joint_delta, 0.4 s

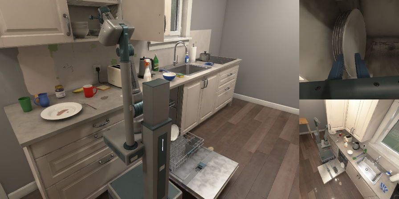R joints -3 7 -9 47 -13 64 -76, 597 -84 1481, 84 -28 -46, 43 -16 89, 23. Torso joints 426. Base. Camera -805 620 1508, 69 -60 -40, -66 -75 -1

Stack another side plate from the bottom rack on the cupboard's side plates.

R513528498468516500490499 B500500500
